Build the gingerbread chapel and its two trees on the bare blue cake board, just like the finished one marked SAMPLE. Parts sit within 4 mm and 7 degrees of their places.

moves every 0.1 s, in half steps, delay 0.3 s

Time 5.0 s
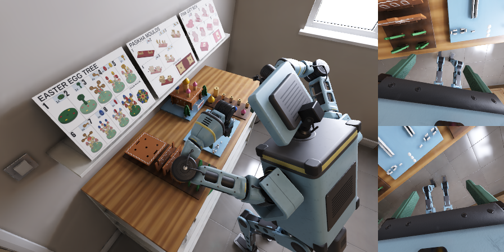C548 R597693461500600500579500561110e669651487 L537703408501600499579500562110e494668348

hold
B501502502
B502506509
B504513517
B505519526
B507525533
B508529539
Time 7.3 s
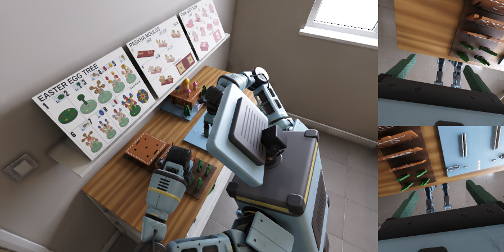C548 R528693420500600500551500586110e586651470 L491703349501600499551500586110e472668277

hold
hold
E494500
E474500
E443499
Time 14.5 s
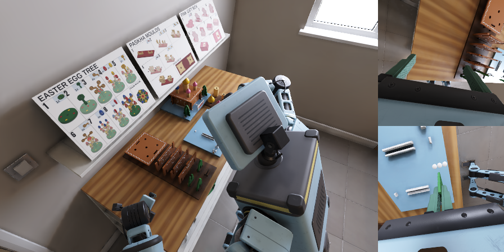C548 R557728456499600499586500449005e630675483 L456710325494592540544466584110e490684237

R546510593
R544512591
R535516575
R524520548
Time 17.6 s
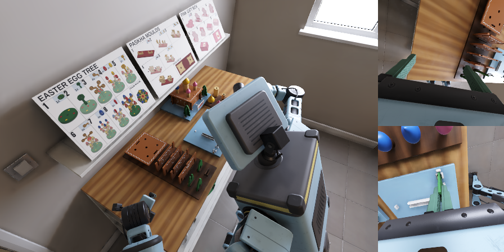C548 R572739489500600500586500449009e649686478 L456710325494592540544467584110e490684237

R495480493
R491458483
R475446462
R460446437
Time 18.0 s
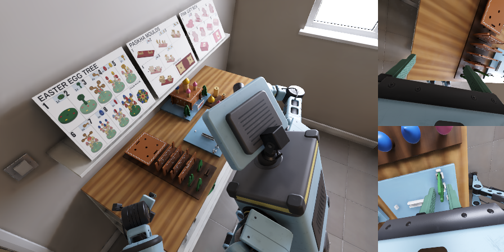C548 R572739489500600500586500449026e649686478 L456710325494592540544467584110e490684237

R449456422
R445468415
R443480411e431462513
R443488411e424458510
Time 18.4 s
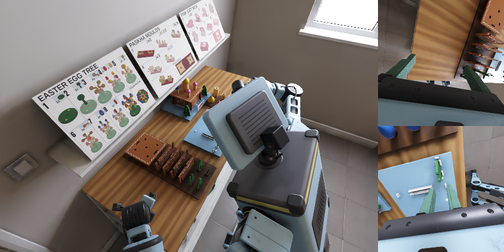C548 R567728481500600500586500449026e644683480 L456710325494592540544467584110e490684237

R440492411
R442496410
R443498411
R442500410e400466488
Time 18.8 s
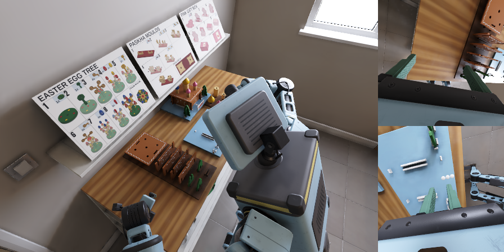C548 R555723462500600500586500449026e630675483 L456710325494592540544467584110e490684237

R440502411e400468482
R440502411e400468474
R440504411
R442502412
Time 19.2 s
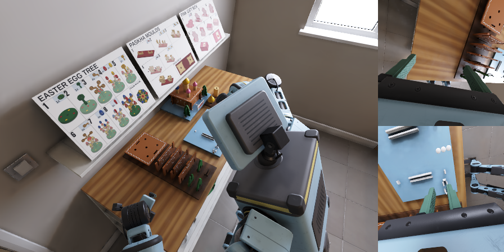C548 R542723442500600500586500449026e609668482 L456710325494592540544467584110e490684237

R440504411
R442506412e407486448
R442508412e411486441
R446508416
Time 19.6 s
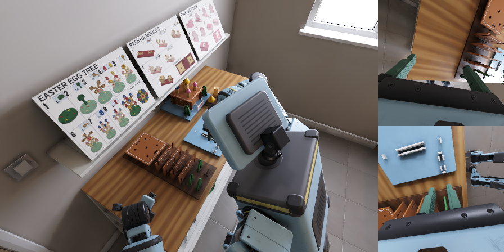C548 R530724422500600500586500449026e587663475 L456710325494592540544467584110e490684237

R457510434
R472512459
R486508479
hold
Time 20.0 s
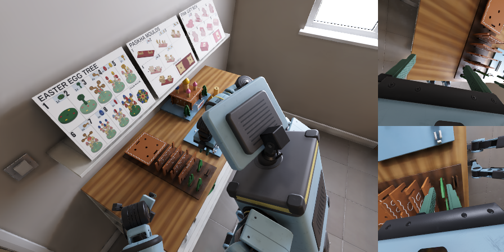C548 R517725403500600499586500449026e567660463 L456710325494592540544467584110e490684237

hold
hold
R499516501
R499530501
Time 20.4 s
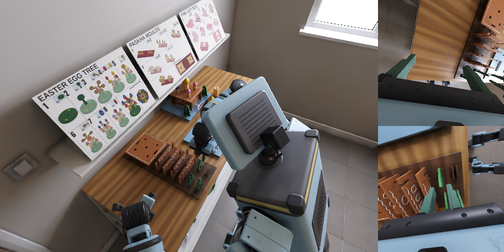C548 R514727397500600499586500449026e561661458 L456710325494592540544467584110e490684237

R500530500
R500522500
R500514500
hold
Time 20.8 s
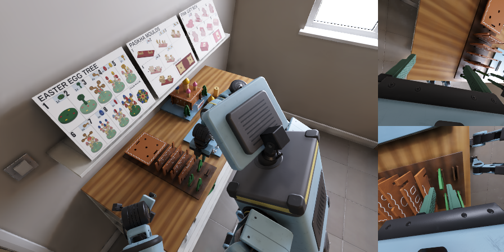C548 R513730397500600499586500449026e561663459 L456710325494592540544467584110e490684237

hold
hold
R500500500501500501480
hold
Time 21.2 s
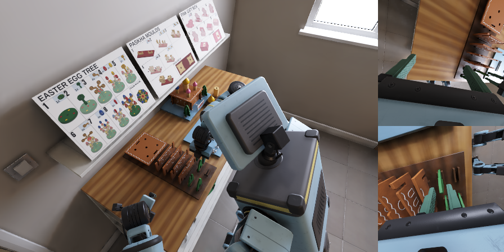C548 R513733397500600499586500449026e560665459 L456710325494592540544467584110e490684237

hold
hold
hold
hold
R500484500500500500497
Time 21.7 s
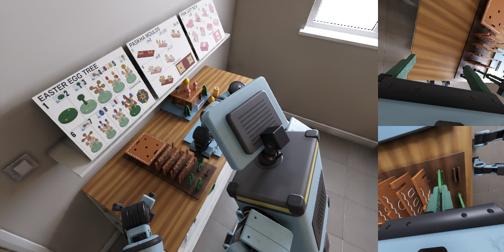C548 R514733397499600500586501449006e560664459 L456710325494592540544467584110e490684237

R500458500
R504430504500498500500e517464499
R509408511500494500505e526456502
R518404527500486500500e540456512
R531410547501476499500
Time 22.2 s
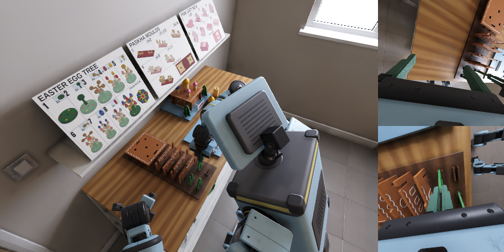C548 R513729397499600500586501449006e561663459 L456710325494592540544467584110e490684237

R544432564501468499500
R552456579499462499500
R555476588499458499500
R560492592501454499500e586528554
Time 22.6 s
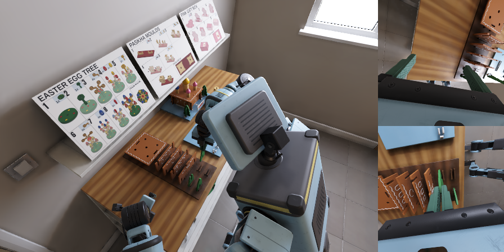C548 R517710403499600500591501459006e570654462 L456710325494592540544466583110e490684237

R561502590501454499500e589532548
R561504590501456499500e593536543
R560506592500456500500e592538535
R557506592500454500500e593538528
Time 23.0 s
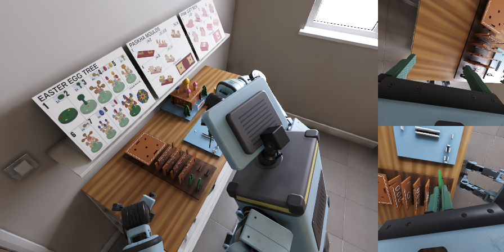C548 R529703422499600499599501489006e587658474 L456710325494592540544466584110e490684237

R558506591501454499500e587538520
R558504590503454500500e586536513
R558504590501454501500e584534506
R560504592500454500500e581532500
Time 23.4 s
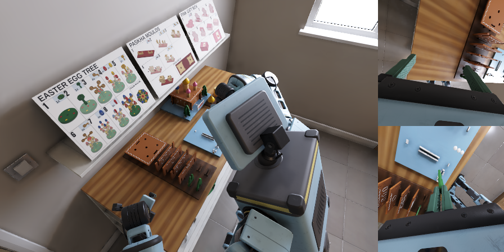C548 R542704442499600499597501522006e608666481 L456710325494592540544466583110e490684237

R560506592501454499500
R560506592501454499500
R557508592503454500500
R555510588501456501500
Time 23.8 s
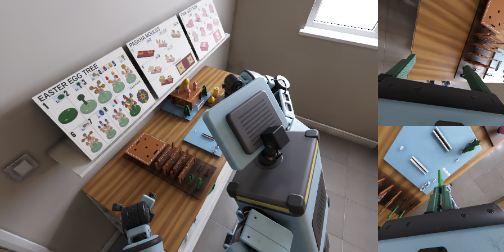C548 R555705462499600499584501554006e626674483 L456710325494592540544466583110e490684237

R548512573500464500500
R534516552501474499500
R517514529503484500500
R505508512
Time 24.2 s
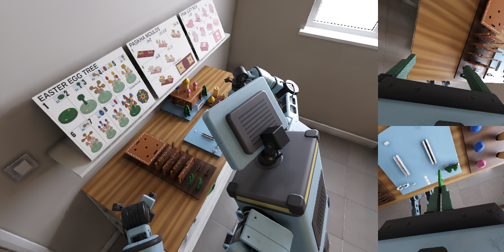C548 R567707481500600499562501579006e640680481 L456710325494592540544466584110e490684237

R500502503
hold
hold
R496514499500500497500
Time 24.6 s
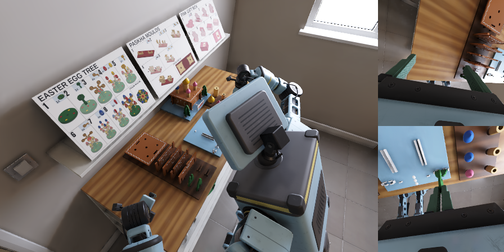C548 R572709489500600499551501586006e644682480 L456710325494592540544467584110e490684237

R494528497
R496538499500500497500
R500540500
R500536500
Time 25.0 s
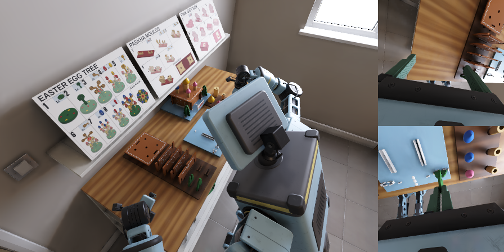C548 R572711489501600499551500586006e644682480 L456710325494592540544467584110e490684237

R500530500
R500524500
R500524500
R500528500
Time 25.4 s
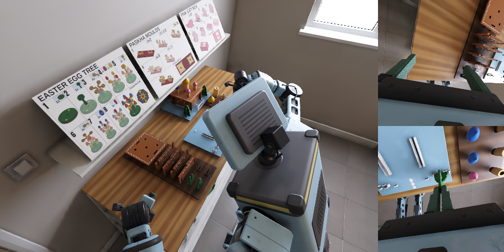C548 R572719489502600499551500586006e645684480 L456710325494592540544467584110e490684237

R500530500
R500532500
R500532500
R500526500
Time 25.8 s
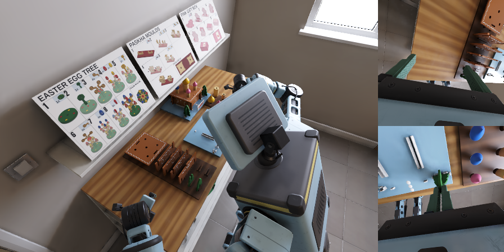C548 R572725489502600499551500586006e646685479 L456710325494592540544467584110e490684237

R500518500
hold
hold
hold
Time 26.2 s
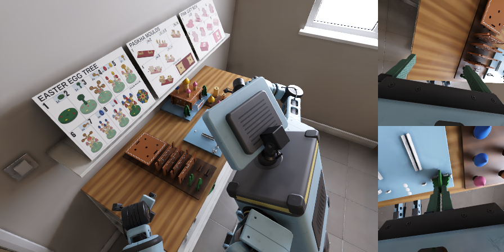C548 R572731489502600499551500586006e647686479 L456710325494592540544467584110e490684237

R500504500500500500521
hold
hold
R499502501
R496484499
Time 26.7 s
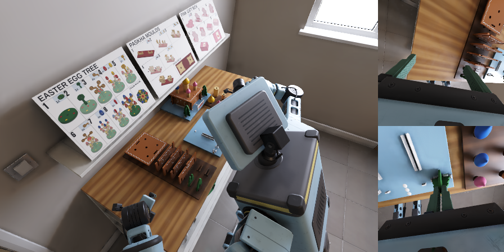C548 R572732489502600500551500586010e647686479 L456710325494592540544467584110e490684237

R494456495500502500500
R482440481500510500500
R461442459500520500500e460476512 Le499500499
R442460439500530500500e441472514
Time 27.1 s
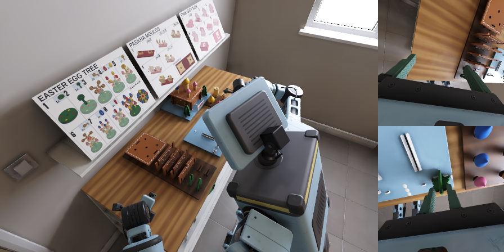C548 R571731489502600499551500586027e647686479 L456710325494592540544467584110e490684237

R427484426500538500500e431472516
R424504420499540499500e421480515
R422506419500540500500
R422508419500542500500
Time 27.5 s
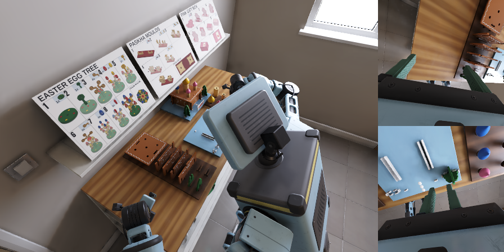C548 R564719481501600500562499578027e639682482 L456709325494592540544467584110e490684237

R421506418499542501500
R422508419499542501500
R419508419500542500500e400478488
R419508419500542500500e396474478
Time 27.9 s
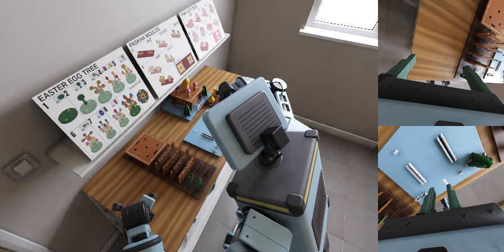C548 R545721461502600500585499553027e615677484 L456709325494592540544467584110e490685237

R422506419500542503500
R424506420500540503500
R421508420500540500500
R421508420500542500500
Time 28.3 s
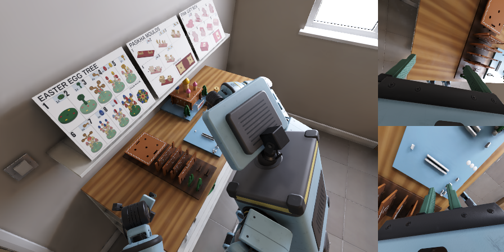C548 R530722445502600499596499528027e598673481 L456710325494592540544467584110e490685237

R419508419499542501500e411488446
R421508420500540503500
R422506422500540503500
R422508419500542503500
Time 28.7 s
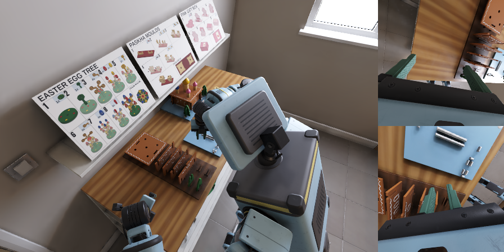C548 R513724427501600500600499497027e576671473 L456710325494592540544467584110e490685237

R422510422500540500500
R434514435500534500500
R455520457500524503500
R475518477500512503500
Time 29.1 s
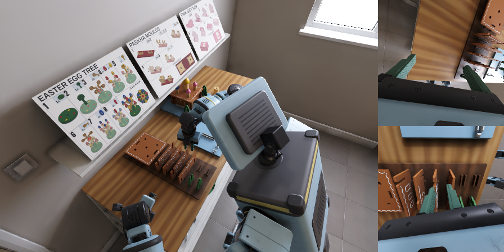C548 R496726410500600499594500467027e558670458 L456710325494592540544467584110e490684237

R491510492
hold
hold
hold
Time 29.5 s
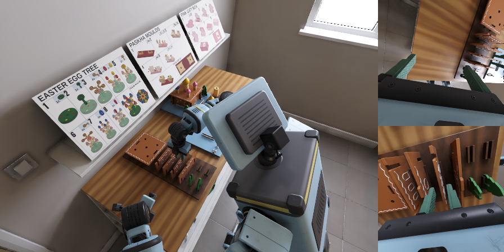C548 R486729399500600500587500450027e548672447 L456710325494592540544467584110e490684237

R501520501
R501540501
R499544501500502500500
R499536501e497512500
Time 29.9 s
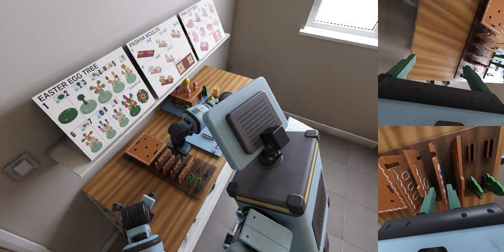C548 R486730399499600500587500450027e548672446 L456710325494592540544467584110e490684237

R500520500 Le500498497
R501506499
hold
hold
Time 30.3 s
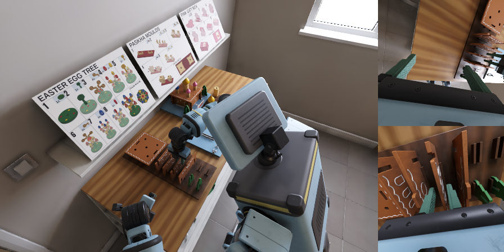C548 R486739399500600500586500449027e547676447 L456710325494592540544467584110e490685237

R499500501500500500480
hold
hold
hold
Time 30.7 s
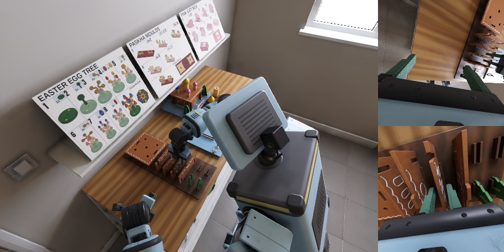C548 R486739399499600499586500449027e547676447 L456710325494592540544467584110e490684237

R500494500
R500470500500500500497
R501440501500498500504
R509412508500494500500
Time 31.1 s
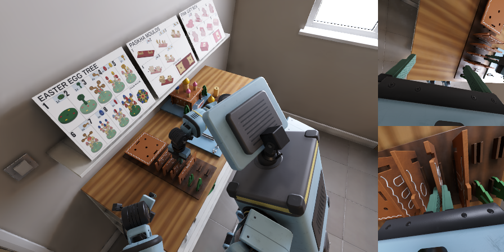C548 R486739399500600499586500449007e547676447 L456710325494592540544467584110e490684237

R515400519500490500500
R529406540500480500500
R543424560500468500500
R555450577500460500500
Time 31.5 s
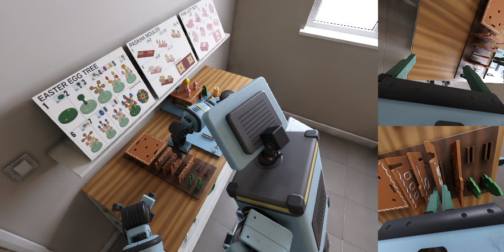C548 R487725400499600500588500452007e549670447 L456710325494592540544467584110e490684237

R562476586500456497500
R566496592500452497500
R564506593501452499500e578514565
R564510593500452500500e581516560
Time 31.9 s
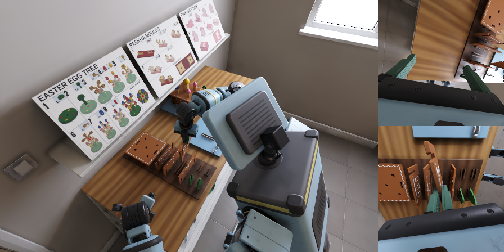C548 R496710414499600500597501475007e559664457 L456710325494592540544466583110e490684237

R564510593500452500500e582518552
R564510590500452497500
R566510592501452499500
R564510590500452500500
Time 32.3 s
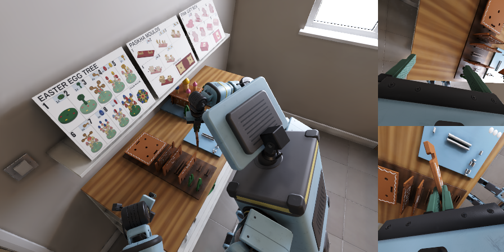C548 R510711435499600499599501511007e576667471 L456710325494592540544466583110e490684237

R564510593501452499500
R563510592501452499500e579518520
R563512589500452500500e576516515
R563520589500454500500e578522512
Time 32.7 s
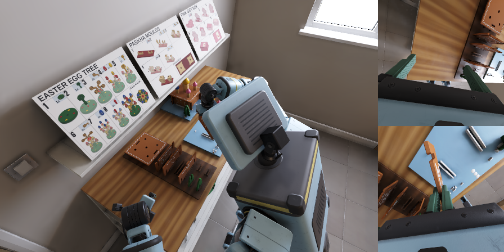C548 R524713455500600499589500546007e594672480 L456710325494592540544466583110e490684237

R563532589501456499500e571526508
R552548577501460499500e561526504
R541562562500466500500e548524500
R526562540500480500500
